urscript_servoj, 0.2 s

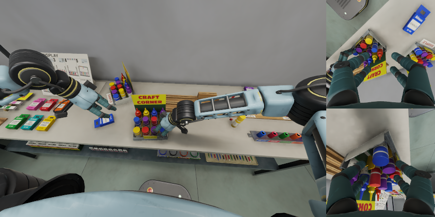R joints 99 20 -118 111 -106 38 119, 406 67 92, 17 45 -88, -94 34 -1, 64, tips 18 -40 131, 19 40 131, -19 39 131, -19 -39 131. L joints 84 97 -67 140 -80 79 102, 364 281 256, 29 -21 -93, 53 84 -2, 45, tips 18 31 131, 19 -31 131, -19 -31 131, -19 31 131. Torso joints 663. Base. Camera 128 13 597, 62 9 -78, 15 -99 0
servoj([1.7258, 0.3531, -2.0532, 1.9418, -1.8541, 0.6590, 2.0703]) # right
rq_move(110) # right
set_thumb([0.018, -0.040, 0.131]) # right
set_index([0.019, 0.040, 0.131]) # right
set_middle([-0.019, 0.039, 0.131]) # right
set_ring([-0.019, -0.039, 0.131]) # right
servoj([1.4593, 1.6991, -1.1694, 2.4392, -1.3922, 1.3823, 1.7736]) # left
rq_move(151) # left
set_thumb([0.018, 0.031, 0.131]) # left
set_index([0.019, -0.031, 0.131]) # left
set_middle([-0.019, -0.031, 0.131]) # left
set_ring([-0.019, 0.031, 0.131]) # left
set_torso([0.663])
set_base([0.000, 0.000, 0.0000])

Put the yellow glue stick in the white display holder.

servoj([1.8001, 0.5205, -2.0523, 2.0130, -1.6911, 0.6834, 1.8493]) # right
set_ring([-0.019, -0.038, 0.131]) # right
servoj([1.4597, 1.6969, -1.1685, 2.4402, -1.3930, 1.3838, 1.7768]) # left
rq_move(152) # left
set_ring([-0.019, 0.030, 0.131]) # left
